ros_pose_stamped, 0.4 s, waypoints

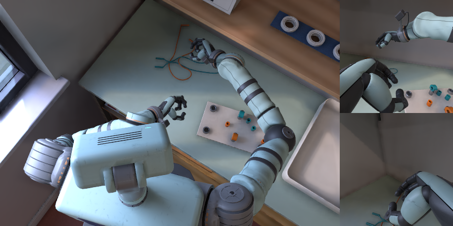R 587 -7 191, -11 76 -64, 99 15 0, 7, tips 14 25 90, 15 54 92, 5 37 62. L 356 -53 196, 11 -78 -62, -99 -14 0, 7, tips 14 -25 90, 15 -54 92, 5 -37 63. Base. Camera -49 -103 1342, 32 8 -95, 27 -96 1
right_pose: {position: {x: 0.5871, y: -0.0069, z: 0.1911}, orientation: {x: -0.591, y: -0.688, z: -0.275, w: 0.320}}
right_gripper: {position: 0.0071}
right_thumb: {thumb_x: 0.0143, thumb_y: 0.0254, thumb_z: 0.0901}
right_index: {index_x: 0.0146, index_y: 0.0536, index_z: 0.0917}
right_middle: {middle_x: 0.0052, middle_y: 0.0367, middle_z: 0.0624}
left_pose: {position: {x: 0.3560, y: -0.0528, z: 0.1959}, orientation: {x: 0.679, y: -0.589, z: 0.331, w: 0.288}}
left_gripper: {position: 0.0071}
left_thumb: {thumb_x: 0.0143, thumb_y: -0.0254, thumb_z: 0.0901}
left_index: {index_x: 0.0146, index_y: -0.0537, index_z: 0.0917}
left_middle: {middle_x: 0.0053, middle_y: -0.0366, middle_z: 0.0626}
base: {forward: 0.0000, left: 0.0000, turn_left: 0.000}

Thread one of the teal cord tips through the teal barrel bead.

right_pose: {position: {x: 0.5866, y: -0.0078, z: 0.0879}, orientation: {x: -0.592, y: -0.687, z: -0.274, w: 0.321}}
right_gripper: {position: 0.0074}
right_index: {index_x: 0.0142, index_y: 0.0537, index_z: 0.0917}
right_middle: {middle_x: 0.0052, middle_y: 0.0365, middle_z: 0.0629}
left_pose: {position: {x: 0.3553, y: -0.0542, z: 0.0936}, orientation: {x: 0.679, y: -0.589, z: 0.328, w: 0.290}}
left_gripper: {position: 0.0074}
left_index: {index_x: 0.0142, index_y: -0.0537, index_z: 0.0917}
left_middle: {middle_x: 0.0052, middle_y: -0.0366, middle_z: 0.0633}
base: {forward: 0.0002, left: 0.0001, turn_left: 0.001}
